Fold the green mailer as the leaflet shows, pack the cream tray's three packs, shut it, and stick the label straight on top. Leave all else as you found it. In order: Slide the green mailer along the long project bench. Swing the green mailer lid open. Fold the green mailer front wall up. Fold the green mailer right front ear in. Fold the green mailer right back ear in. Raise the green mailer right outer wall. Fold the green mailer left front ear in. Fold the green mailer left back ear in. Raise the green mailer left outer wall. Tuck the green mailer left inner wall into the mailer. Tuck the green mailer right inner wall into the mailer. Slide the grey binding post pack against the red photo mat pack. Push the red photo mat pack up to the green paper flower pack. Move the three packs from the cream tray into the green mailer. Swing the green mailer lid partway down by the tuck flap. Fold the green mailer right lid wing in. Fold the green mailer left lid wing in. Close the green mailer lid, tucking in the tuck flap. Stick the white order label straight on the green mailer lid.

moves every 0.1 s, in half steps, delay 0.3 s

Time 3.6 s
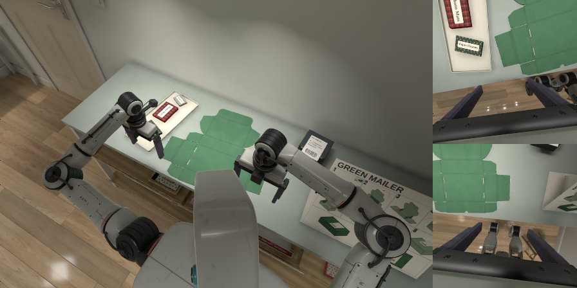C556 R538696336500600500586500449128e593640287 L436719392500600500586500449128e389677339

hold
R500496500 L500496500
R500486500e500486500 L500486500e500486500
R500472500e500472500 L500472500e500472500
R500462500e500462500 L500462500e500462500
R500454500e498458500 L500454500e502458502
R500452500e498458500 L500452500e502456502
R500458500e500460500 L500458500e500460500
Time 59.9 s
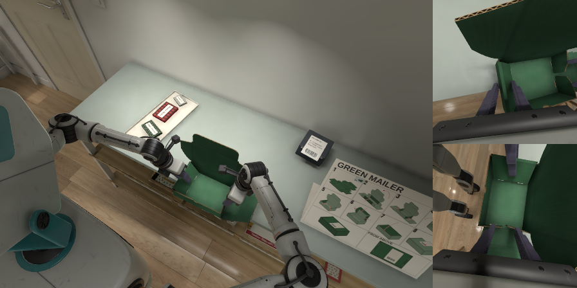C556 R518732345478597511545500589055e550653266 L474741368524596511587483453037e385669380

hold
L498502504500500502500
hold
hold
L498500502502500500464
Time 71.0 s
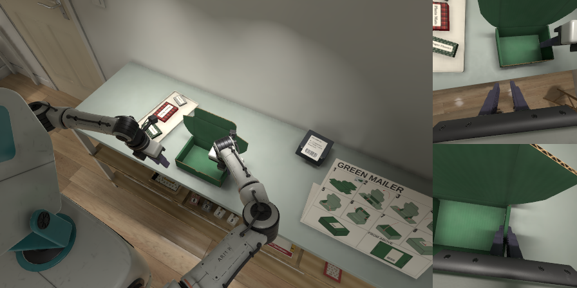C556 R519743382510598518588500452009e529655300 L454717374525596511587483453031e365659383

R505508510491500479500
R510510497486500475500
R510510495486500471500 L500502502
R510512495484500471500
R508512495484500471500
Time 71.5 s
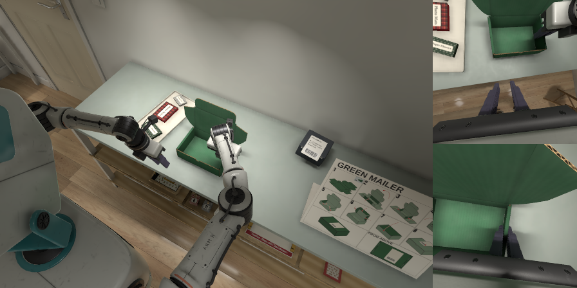C556 R520743391518597513587490452012e515657310 L454717374525596511587483453031e365659383

R506512494489500479500
hold
R504512494
hold
hold
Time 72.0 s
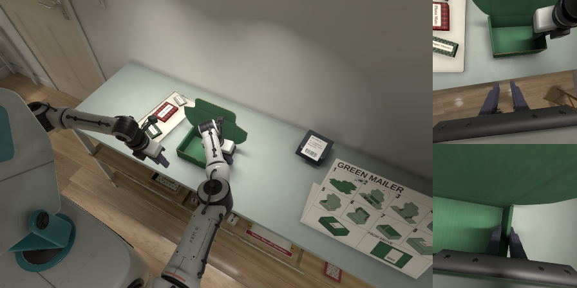C556 R520743391532595506585474453020e505658315 L454717374525596511587483453031e365659383

R504512494497500492510
hold
hold
hold
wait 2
R502490502504500506500 L496502526504504498500
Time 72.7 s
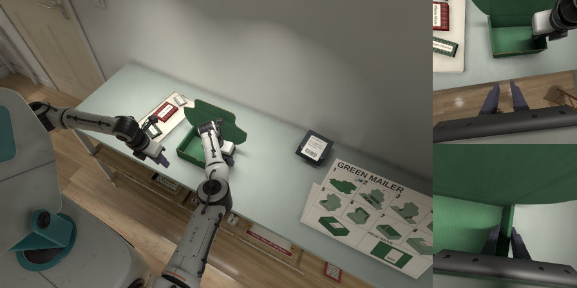C556 R521745390534594505584472454030e504659315 L454718374525596511587483453031e365659383

R498472502509500517500e556468480 L487504571510514497500
R498448504513500521500e568454477 L481504601512520497500
R498430506509500519500 L478504611514520497500
R508430507505500512500 L478502611516520495500e464490493
R520446499502500502500 L478504611516520495500e470490494
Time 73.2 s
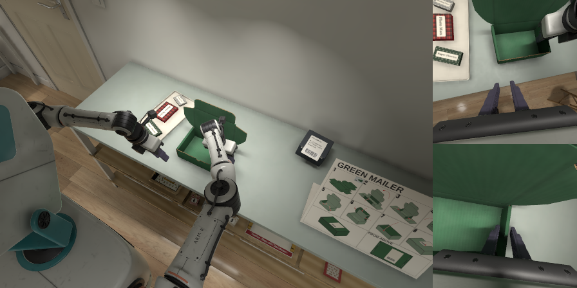C556 R521738390526596510586482453030e513654312 L452718387527595514582485444031e359658382

R522476496498500498500 L478504611516520497500
R512510497 L480504609516520497500
R502530498 L480502609516520495500
R500534500 L478502609516522495500
R502526500 L478504609516522495500
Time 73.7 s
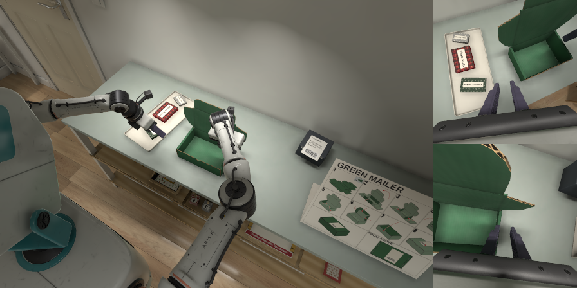C556 R524728391522597512587486452030e518648309 L446719418534592521569491428031e352657381

L482506611516520497500
R502506494500500502500 L488506585512514497500
R501472484502500504500 L495504540506506498500
R497448464505500508500
R494446441513498517500e590460424 Le500500500
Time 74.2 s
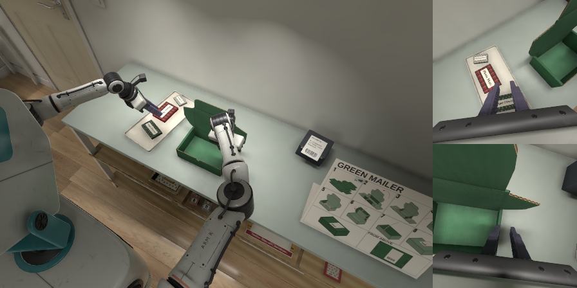C556 R524730390521597513587488452030e518649309 L440720447542587526554499416031e354659381

R493462425514496525500e597474399
R490466411516496529500e593486382 L502502500
R489460403518494531500 Le498494500
R487456399520494533500
R487458403520496533500
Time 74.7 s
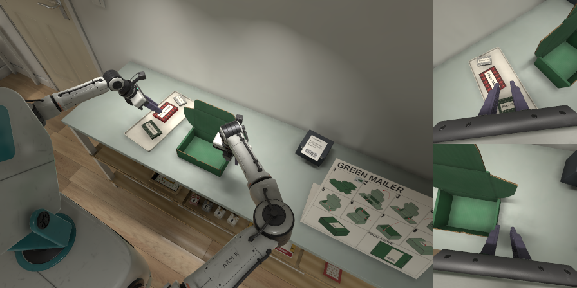C556 R522718374504597524589508454030e541642286 L441720448543587527553500415031e354659381

R490474437512498523500
R498490478503498508500
hold
hold
hold
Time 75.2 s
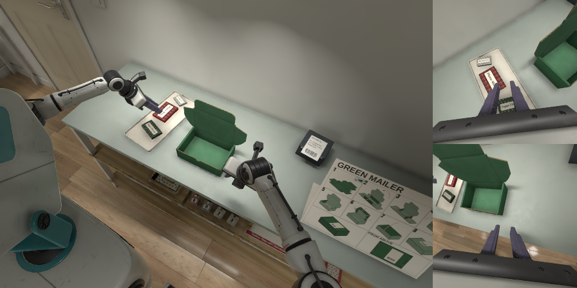C556 R520710354482591538586533460030e552643257 L441720447543586527553500415031e354658381

hold
L500500500
R500500498 L500498498
hold
hold
hold
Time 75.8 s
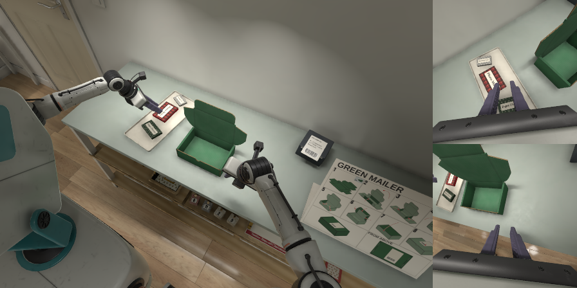C556 R520710354482591537586533460030e552643257 L441720447542587527553500415031e354658381

hold
B508500501
B522500502
R502504504 B537500503
B547500504
B549500505
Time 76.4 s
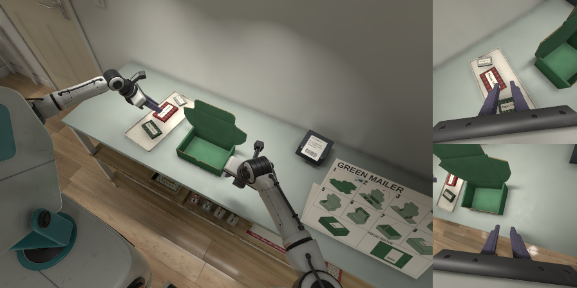C556 R521709357482591537586533461030e555643261 L442719450543586527554500416031e356658385

B544500505
B532500504
B516500502
hold
hold
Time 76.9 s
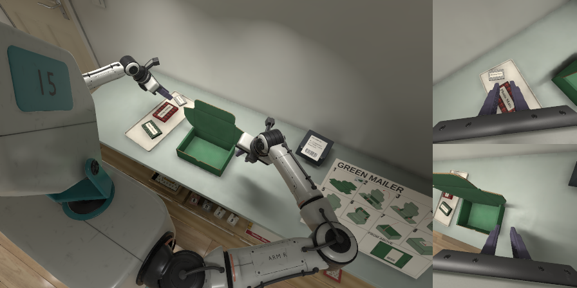C556 R533710381481591536586533462030e567643284 L452720472542587527555500416031e366658404

hold
hold
hold
hold
L515532532500500500540
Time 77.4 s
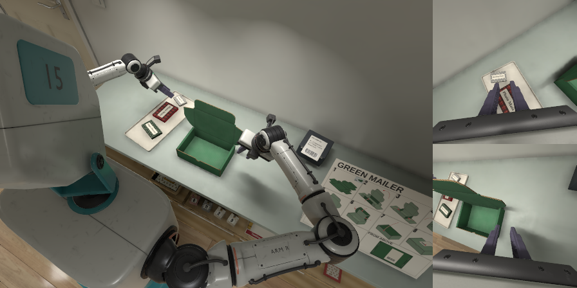C556 R533710381481591536586533462030e567643284 L452720472542587528555500417031e367658405

L532564565500500500540
L533582559500500500540
L519584538502500500540
L506560519502500500540
L501524506502498500527
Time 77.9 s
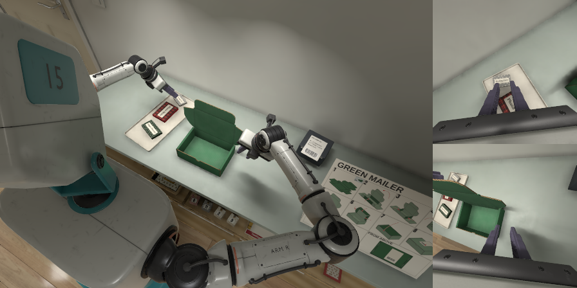C556 R533710381481591536586533462030e567643284 L457731482542587527555499416040e381663406

hold
hold
L500502502500500500500
hold
hold
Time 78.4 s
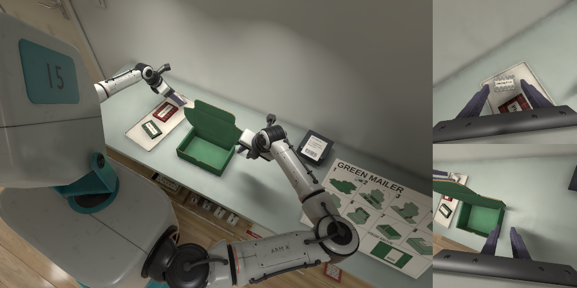C556 R533710381481591537586533462030e567643284 L458739484542587528555500417089e387667405

hold
L500510498
L498520500
L496524500
L496524500
L498516500
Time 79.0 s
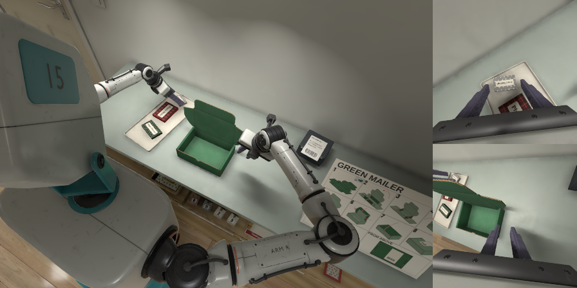C556 R533710381481591537586533462030e567643284 L458741484542587528555500417089e388668405

L500504500
hold
hold
hold
hold
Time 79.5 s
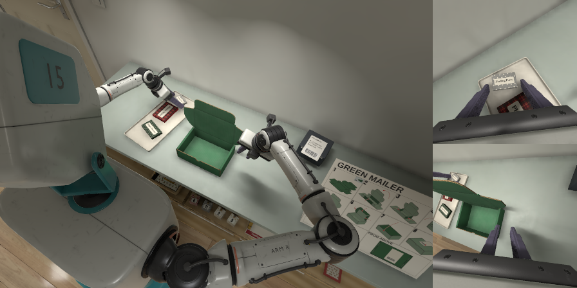C556 R533710381481591537586533462030e567643284 L457744484542587528555500417089e388669404

L500500500500500500471
hold
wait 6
L500486500
L498460502
L489452491500494500500
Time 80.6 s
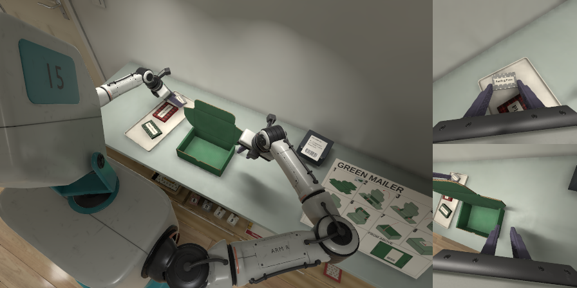C556 R533710381481591537586533462030e567643284 L457745484542587528555500417069e388669404

L473470469500482500500e422476501
L462486454500472500500
L457492442498468500500
L448498429498460500500
L444506427498458500500
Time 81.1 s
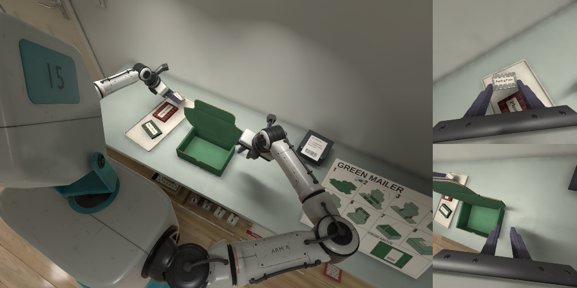C556 R533710381481591537586533462030e567644284 L453737480538587532563501422069e373664405

L466522455498476498500
L489534485498492500500
L500524500
L502508500
hold
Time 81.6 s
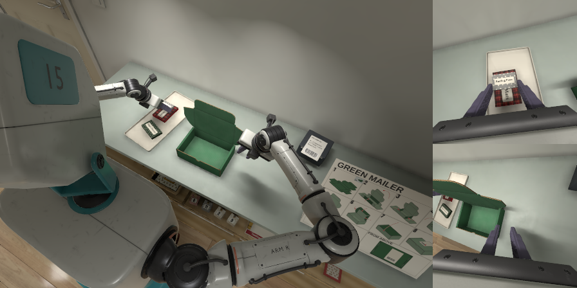C556 R533710381481591537586533462030e567644284 L441739465528586542583500444069e359664401

hold
L500500502500500500527
hold
hold
hold
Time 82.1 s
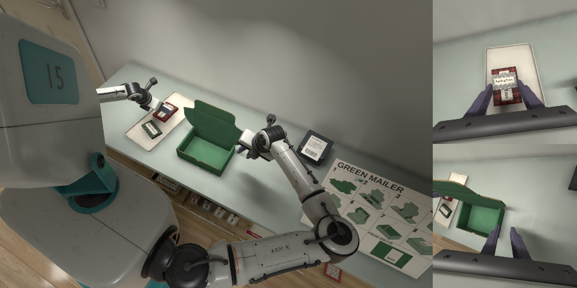C556 R533710381481591537586533462030e567644284 L442741465528587542583500444069e360664401

hold
hold
L500500498
L502502498
L504506496
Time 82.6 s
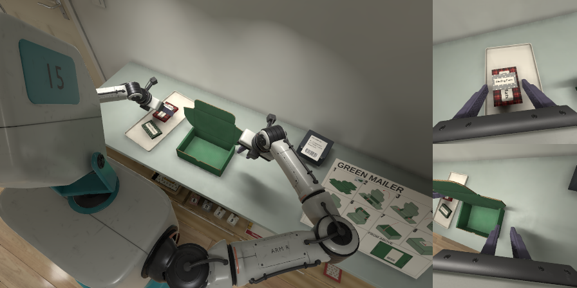C556 R533710381481591537586533462030e567644284 L442741465528587542583500444096e360664401

L504516498
L502524498
L500516500
hold
hold
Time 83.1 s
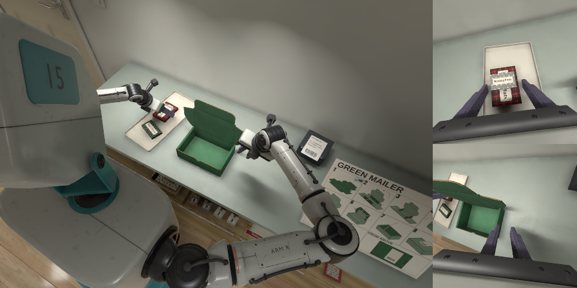C556 R533710381481591537586533462030e567644284 L442744465528587541583500444096e361666401

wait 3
L498500500
hold
hold
L500502500500500500474
hold
L500500500
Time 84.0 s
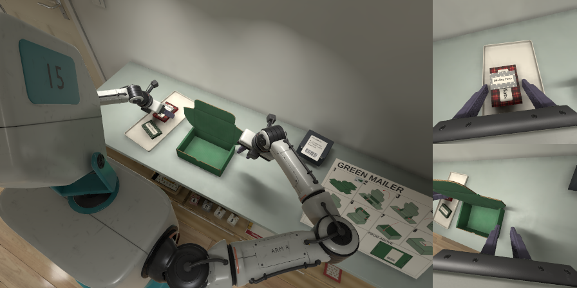C556 R533710381481591537586533462030e567644284 L442744465528587542583500444096e361666401

hold
hold
hold
hold
L500486502
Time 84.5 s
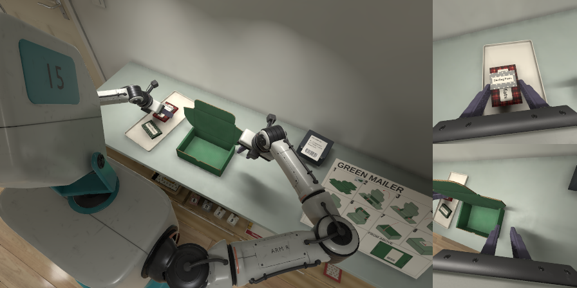C556 R533710381481591537586533462030e567644284 L442745465528587542583500444079e361666401

L498464502
L490456483500506500500
L476464454500516500500
L462478428500524500500e428472471
L454490409498528500500e419470460
L457500404498530500500e422474455
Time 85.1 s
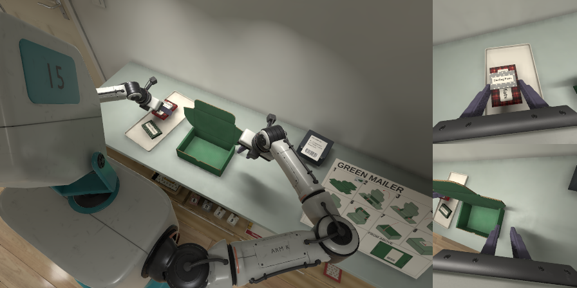C556 R533710381481591537586533462030e567644284 L440738462529587541581501441079e354662399

L460506410498528500500e436480456
L472516437498520500500e461488470
L488530473
L498528496
L500514500
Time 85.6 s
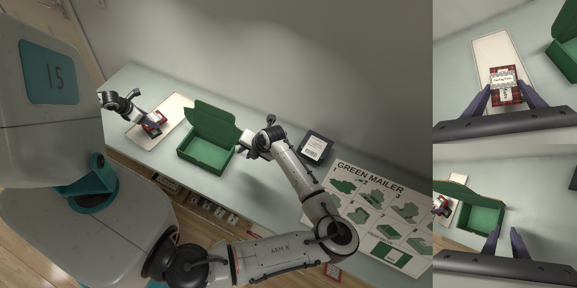C556 R533710381481591537586533462030e567644284 L429736439538587532564500423079e336656389

hold
hold
L500500500500500500540
hold
hold
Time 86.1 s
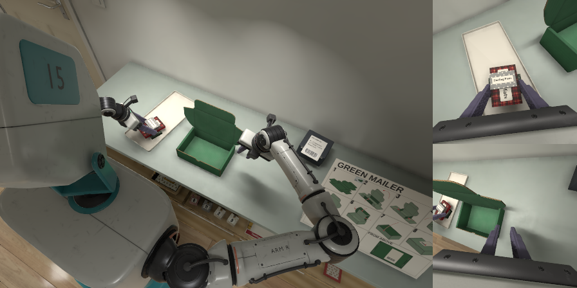C556 R533710381481591537586533462030e567644284 L428741437539587531562500422079e337657389

hold
hold
hold
hold
hold
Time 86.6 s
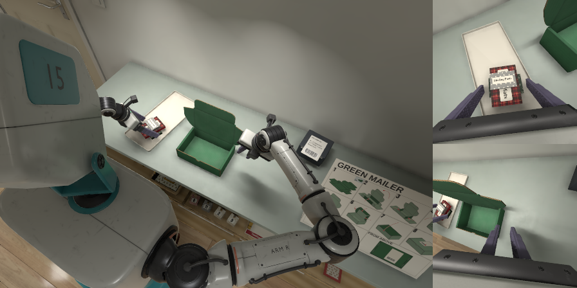C556 R533710381481591537586533462030e567644284 L428741437539587531562500422119e337657389

L498502504
L498510504
L500522500
L500522500
L500510500
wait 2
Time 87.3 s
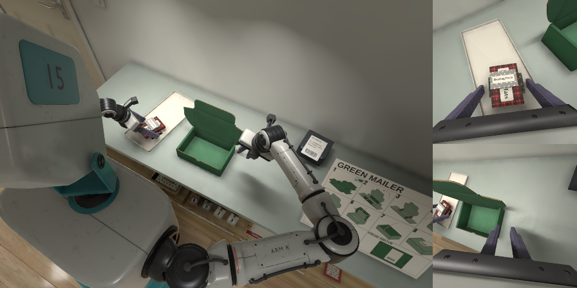C556 R533710381481591537586533462030e567644284 L428744438539587531562500422119e337658389

L500500500502500500472
hold
L500500500500500500500
hold
hold
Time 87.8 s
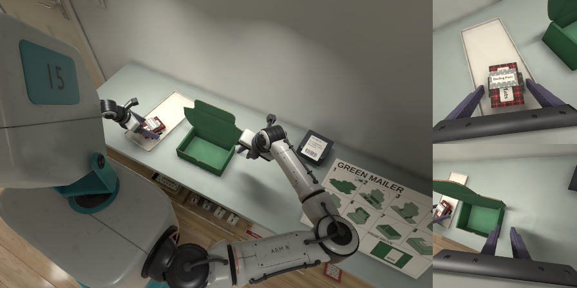C556 R533710381481591537586533462030e567644284 L428744438539587531562500422105e337659389

R497494506493508513500 L500484500
R493486513481520536500 L502460498500500500492
R488478519475526550500 L513436493500498500500
R488474523475528552500 L527418486500496500500
R488474523473530552500 L542406480500494500500
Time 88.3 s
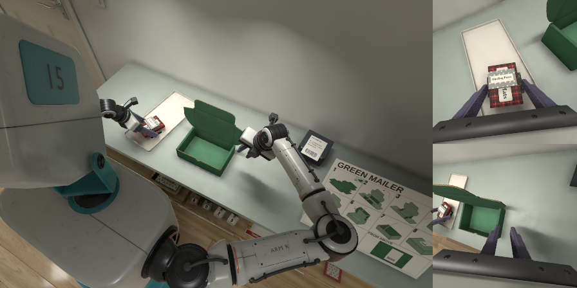C556 R532708382472591532578541453030e567644287 L428740437539587531562500422098e336657389

R490474523473530552500 L555404473500492500500
R492474523473530552500 L561404469500490500500e541484534
R492472525475530552500 L561404469500490500500
R491470527475530552500 L561404469500490500500
R491470527475530552500 L561404469498490500500
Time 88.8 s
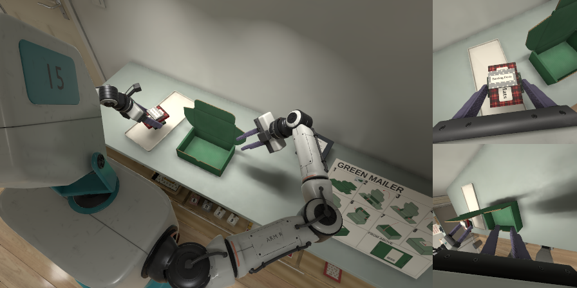C556 R529701389437574523535554424030e563649298 L440715431537587534568500426098e342653393

R493470528475528552500 L561402469500490498500
R495470528473528552500e480550522 L561404469500490498500e579462533
R495468530473530552500e481562512 L567418466500490500500e591458532
R497472530473530552500e482560502 L578436463500488500500e606462526
R499480530475530554500e482560494 L588462456500486500500e619470517
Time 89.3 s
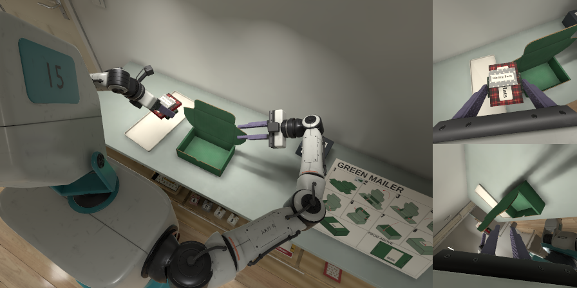C556 R527691397413538531482534408030e558659306 L459686422533587538576500434098e362646404

R501496532475530554500e479568490 L597486451500484500500e628478508
R504504524480522538500e481554492 L599510451502484498500e625490497
L595530452502484498500e616506488
R498498502500502502500 L570562462500488498500e583528488
R498500500 L540596480e539544493
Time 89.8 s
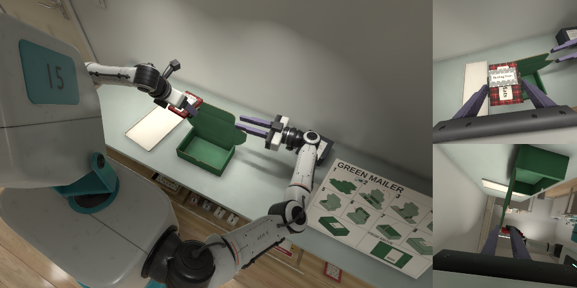C556 R527689404412509547452500412030e553675306 L484681409526587543585501447098e395639408

R500502500500500500500 L521614490500498498500e512554497
L515618493500498498500
R500498500 L515618491
L511618493500498500500
L507586495
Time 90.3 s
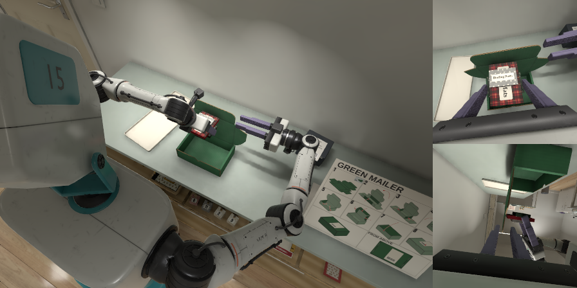C556 R527689405413509548452500412030e553676305 L494706404524587544587500451098e409651405

L502538498
L498506500
hold
hold
hold
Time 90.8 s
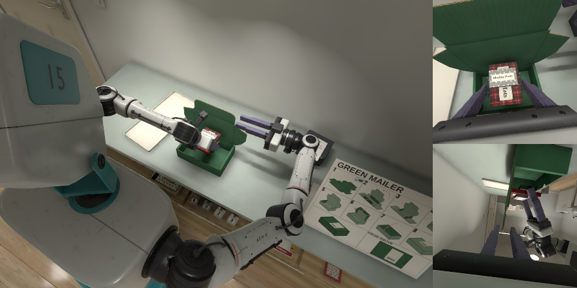C556 R527689405413509548452500412030e553676305 L495724403524587544588500452098e411661403

hold
hold
R498500500
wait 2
L500504500
L500524500e500506498
L500546498e500514496
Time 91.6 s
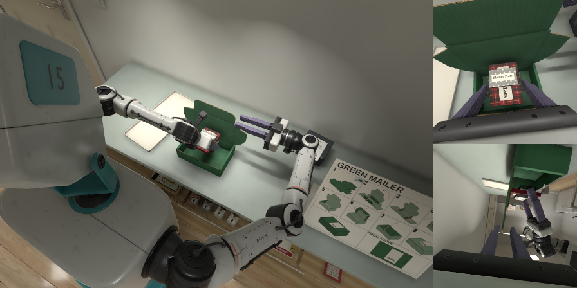C556 R527689405413509548452500412030e553676305 L495724403524587544588500452098e410661403

L502556498
R496500502 L502558498
R481500510 L500554498
R464502519 L500546498
R456504524 L500538500
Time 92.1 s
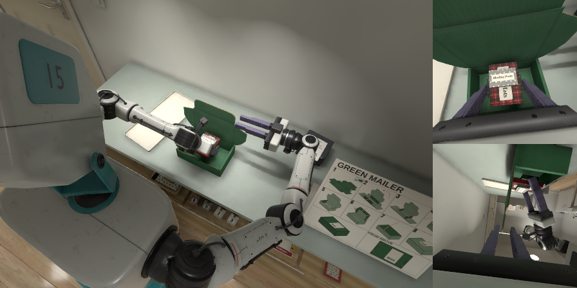C556 R527689405413509548452500412030e553676305 L495736403523587544588501452098e411666402

R458506522 L500528500
R475504514 L500514500
hold
hold
hold
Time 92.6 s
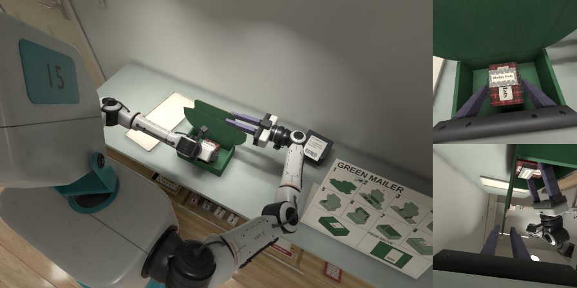C556 R517690410412509548452500412030e550679307 L496745403524586544588500452098e411671400

hold
R500500500500500500470 L498502498500500500518
hold
hold
L500502500
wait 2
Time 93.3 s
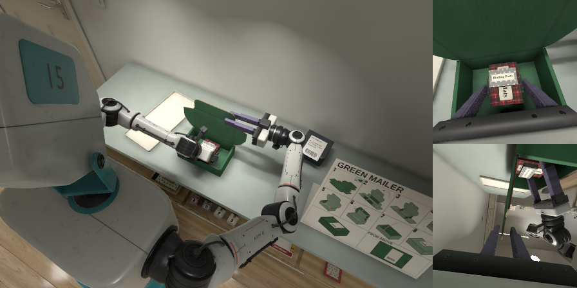C556 R517690410413509548452500412016e550679307 L495745403524587544588500452116e411671400

hold
L498502498
R500500498504500498500 L497506494
R497500492523500488500 L495508491
R493502487542500478500 L495510491
R491504485551500473500 L495510491
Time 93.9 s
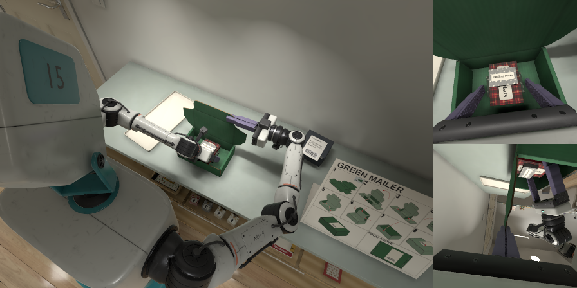C556 R517690410413509548452501412002e550679307 L495745402524586544588500452116e411671400

R491506485553500473500
R493508487553500471500e503518472
R493508487553500471500
R493510489553500471500
R495512489553500471500
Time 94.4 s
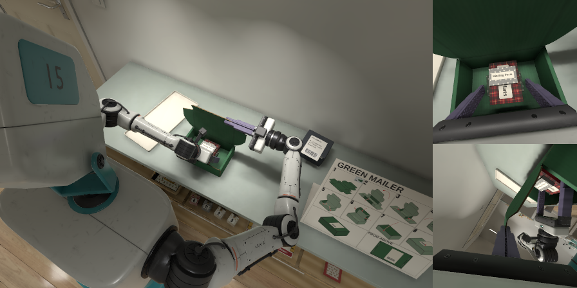C556 R515691406415507552458550424002e551685299 L495745402525586545588500452116e411672400

R495512491553500473500
R497514494551500473500
R496514496553498471500
R498514496553498471500
R498514496553500471500e488516499
